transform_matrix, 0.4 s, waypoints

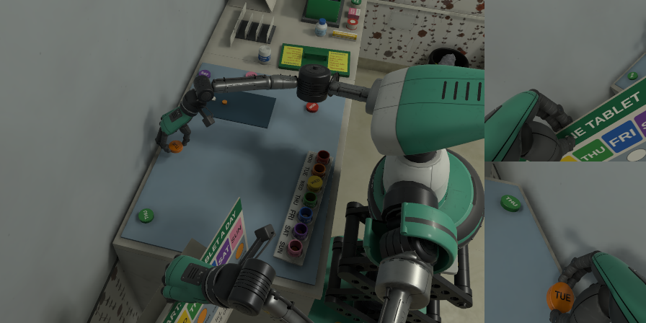R 737 -78 67, 0 -1 -100, 81 58 0, 38, tips 15 21 124, 24 74 125, 6 74 125, -10 42 56, -22 42 51. L 495 461 364, 14 -3 -99, -97 20 -14, 0, tips 14 -39 124, 24 -52 125, 5 -53 125, -10 -43 56, -22 -42 51. Base. Camera 335 755 1172, 13 -59 -79, -97 -25 2
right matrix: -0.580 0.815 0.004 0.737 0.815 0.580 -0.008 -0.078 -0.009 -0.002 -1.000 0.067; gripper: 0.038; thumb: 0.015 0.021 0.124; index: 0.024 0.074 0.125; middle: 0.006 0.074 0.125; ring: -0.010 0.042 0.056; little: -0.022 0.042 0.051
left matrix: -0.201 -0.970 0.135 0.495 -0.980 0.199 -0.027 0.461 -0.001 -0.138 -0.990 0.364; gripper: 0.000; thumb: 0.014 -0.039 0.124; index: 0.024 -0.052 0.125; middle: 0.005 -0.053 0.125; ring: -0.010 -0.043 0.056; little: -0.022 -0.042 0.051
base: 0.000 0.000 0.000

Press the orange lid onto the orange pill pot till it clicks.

right matrix: -0.784 0.620 0.030 0.662 0.619 0.785 -0.033 -0.084 -0.044 -0.008 -0.999 0.093; gripper: 0.023; thumb: 0.016 0.035 0.122; index: 0.023 0.067 0.124; middle: 0.006 0.067 0.123; ring: -0.011 0.043 0.055
left matrix: -0.201 -0.970 0.137 0.494 -0.980 0.199 -0.026 0.460 -0.002 -0.139 -0.990 0.366; thumb: 0.015 -0.049 0.120; index: 0.022 -0.047 0.122; middle: 0.005 -0.046 0.121; ring: -0.010 -0.042 0.056; little: -0.021 -0.042 0.051
